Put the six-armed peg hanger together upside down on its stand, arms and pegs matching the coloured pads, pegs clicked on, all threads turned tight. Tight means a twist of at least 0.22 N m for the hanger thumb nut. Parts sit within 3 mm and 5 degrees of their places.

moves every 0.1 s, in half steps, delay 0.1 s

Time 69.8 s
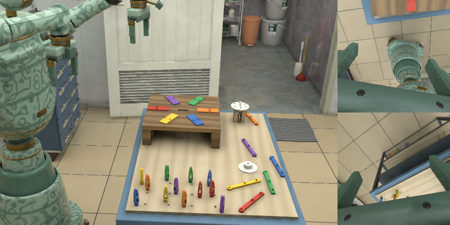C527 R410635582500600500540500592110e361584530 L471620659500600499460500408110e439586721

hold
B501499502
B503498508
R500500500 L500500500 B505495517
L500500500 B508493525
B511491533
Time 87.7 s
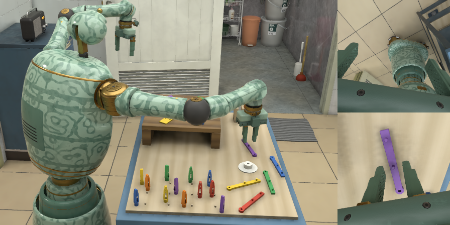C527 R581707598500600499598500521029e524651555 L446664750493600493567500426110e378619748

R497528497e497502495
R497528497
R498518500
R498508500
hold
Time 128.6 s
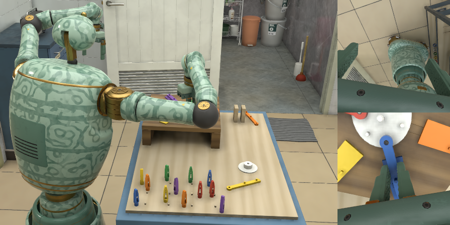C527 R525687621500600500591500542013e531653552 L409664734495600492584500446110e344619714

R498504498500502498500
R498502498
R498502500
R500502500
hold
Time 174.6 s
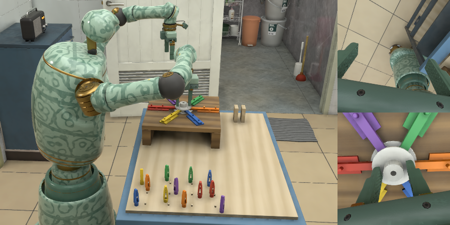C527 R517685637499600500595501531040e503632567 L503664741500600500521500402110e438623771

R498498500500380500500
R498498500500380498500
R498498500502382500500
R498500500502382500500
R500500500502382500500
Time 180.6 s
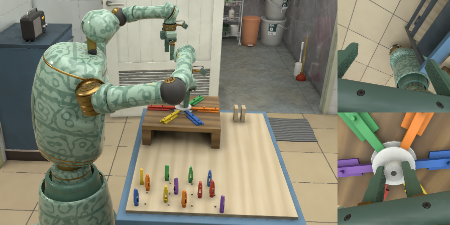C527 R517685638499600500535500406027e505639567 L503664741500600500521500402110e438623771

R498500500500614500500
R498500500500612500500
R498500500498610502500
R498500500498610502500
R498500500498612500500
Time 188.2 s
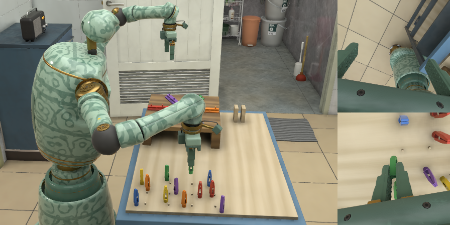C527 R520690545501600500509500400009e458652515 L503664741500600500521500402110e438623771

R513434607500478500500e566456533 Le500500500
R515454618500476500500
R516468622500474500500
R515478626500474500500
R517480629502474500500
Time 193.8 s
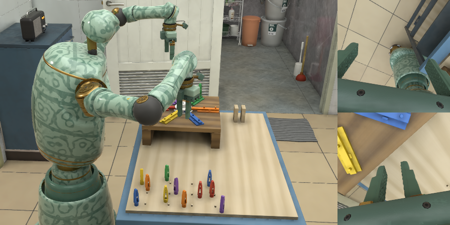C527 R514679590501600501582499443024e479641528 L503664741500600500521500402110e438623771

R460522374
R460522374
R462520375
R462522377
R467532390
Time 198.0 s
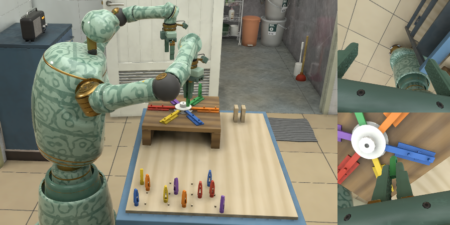C527 R523669631500600499581500442009e501629565 L503664741500600500521500402110e438623771

R533478620
R529500601
R524522577
R515538544
R508542518
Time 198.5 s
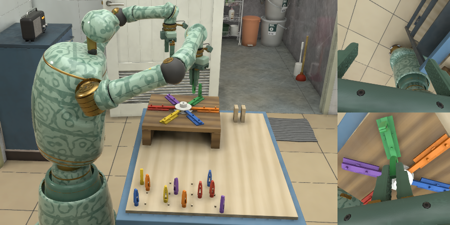C527 R529671655500600499582500442009e505628589 L503664741500600500521500402110e438623771

R503526505
R500508500
hold
hold
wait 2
R500500498
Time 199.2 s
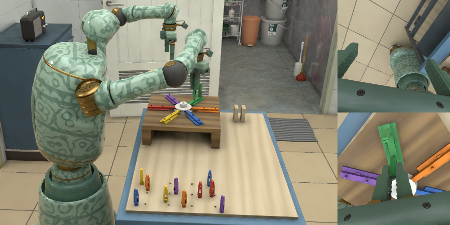C527 R530674655500600500582500442009e506631589 L503664741500600500521500402110e438623771

hold
R500498498
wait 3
R498502500
R498506500500498500500
R498510500
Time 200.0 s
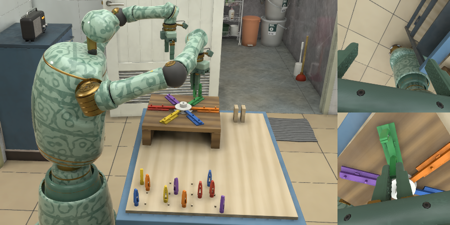C527 R530675655500600500582500442009e506631588 L503664741500600500521500402110e438623771

R498514500
R498520500
R498526500
R498528500
hold
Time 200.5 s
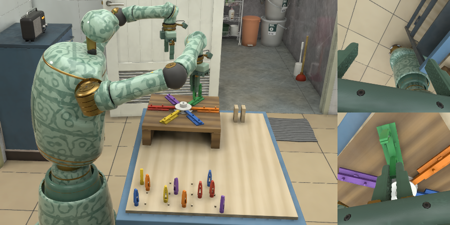C527 R530678655501600500582499443009e506633588 L503664741500600500521500402110e438623771

hold
hold
R500508498
R500502500
R500500500
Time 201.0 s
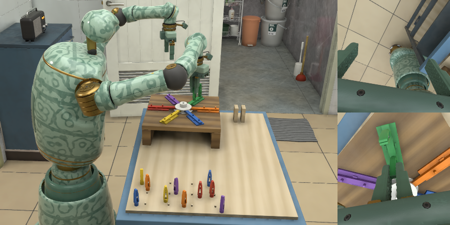C527 R530678655500600500582500443009e506633588 L503664741500600500521500402110e438623771

R500500500500500500521
hold
hold
hold
R498494500
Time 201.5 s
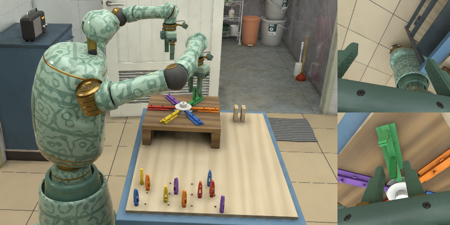C527 R530678655500600500582500443030e506633588 L503664741500600500521500402110e438623771

R498472500
R497450495
R493448474500494500500
R491462449500486500500
R484486415500478500500
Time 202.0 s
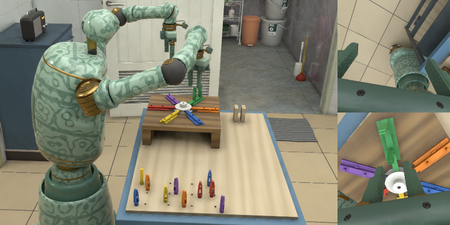C527 R529669650500600500585500447030e504627583 L503664741500600500521500402110e438623771

R480508387500472500500
R477518372500468500500
R474520367500466502500
R474520367498466502500
R476520368498466502494
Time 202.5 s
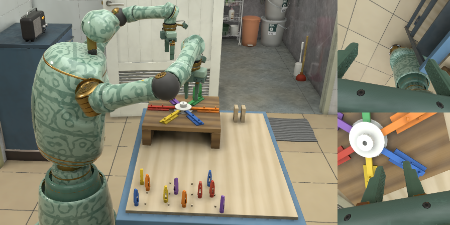C527 R523673617501600501596500474030e495630551 L503664741500600500521500402110e438623771

R476520366500466502500
R474520367500466502500
R474520365498466500500
R476520366498466500500
R476520368498466502500
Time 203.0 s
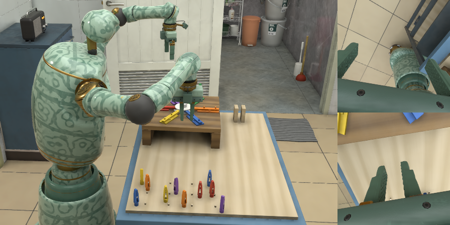C527 R517678581501600501600499505024e474639525 L503664741500600500521500402110e438623771

R476520366498466502500
R476522366498466500500
R474522365498466500500
R476522368498466502500
R477522370498466502500
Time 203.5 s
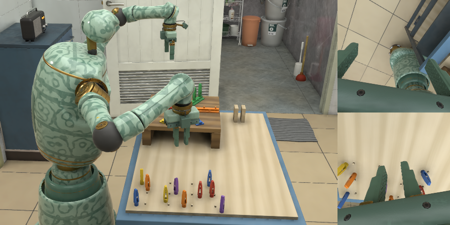C527 R510684546500600501593499536024e451655513 L503664741500600500521500402110e438623771

R479530383498470500500e437528488 Le500502500
R481540400498476500500e443512489
R488544434496484501500e461504493
R495542468496492499500e477502495
R499526487e488500497
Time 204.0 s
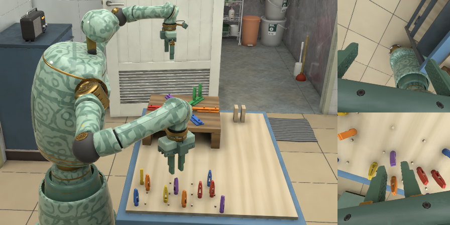C527 R506694524500600500585500553024e439660511 L503664741500600500521500402110e438623771

R499508496
R500500500500500500500
hold
R500502500
R500522500
R500540500500498500500
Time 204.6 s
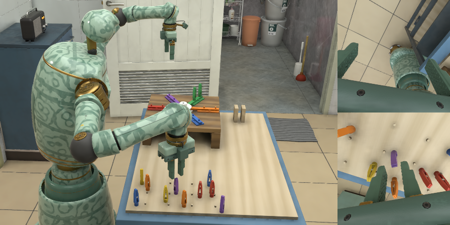C527 R507696524500600500585500553024e438660511 L503664741500600500521500402110e438623771

R498540500
R498528502
hold
R500502500
hold
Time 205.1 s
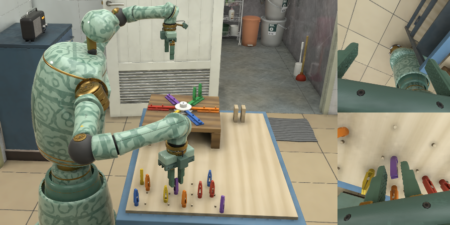C527 R507703524500600500584500554024e437661511 L503664741500600500521500402110e438623771

R498500500500500500476
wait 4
R500498500
hold
hold
hold
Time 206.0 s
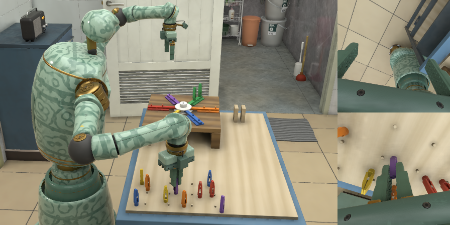C527 R507703524500600500584500554009e437661511 L503664741500600500521500402110e438623771

R499472504
R497442512
R496424536
R498420565
R498432594500502502500
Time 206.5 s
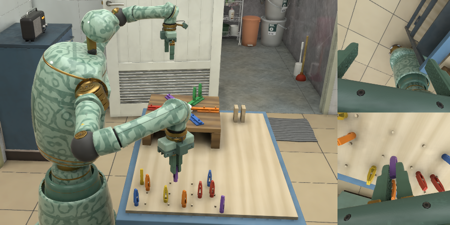C527 R506689531500600500584500554009e441657511 L503664741500600500521500402110e438623771

R497450616500504502500
R494464628500504500500
R494474632502504500500
R495478632502504500500
R495478632502504500500
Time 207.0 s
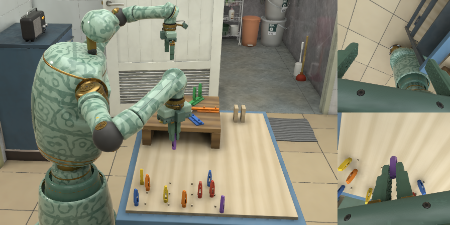C527 R506679565500600499586500551009e460650516 L503664741500600500521500402110e438623771

R495478632502504500500e594460549
R495480632502504500500
R495478634502504500500
R495480634502504500500
R495480634502504500500
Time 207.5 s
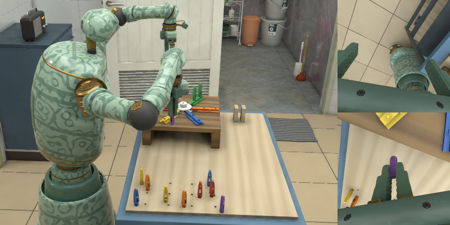C527 R505674600500600499588501548009e486641535 L503664741500600500521500402110e438623771

R495478632502504500500
R495478632502504500500
R495480634502504500500
R495480634502504498500
R495480632502504498500
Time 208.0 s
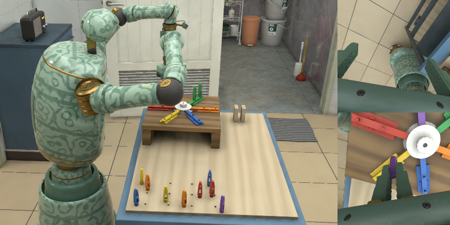C527 R504668635499600499589501545009e504635567 L503664741500600500521500402110e438623771

R495482632502504498500
R496488628502504498500
R497508608500504498500
R496528581e503520580
R499540549502502498500
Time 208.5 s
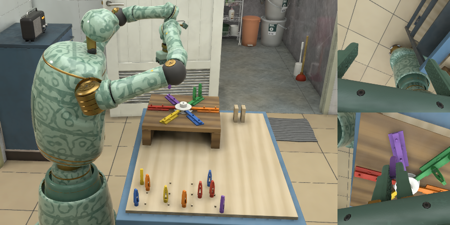C527 R503668665500600499591501542009e506632597 L503664741500600500521500402110e438623771

R501542523
R501526506
hold
hold
hold
R500504500
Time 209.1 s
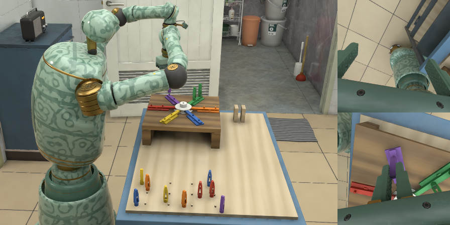C527 R503674668500600500591500542009e507637599 L503664741500600500521500402110e438623771

R500508500502498500500
R500510500
R498514498
R498522498
R498530500
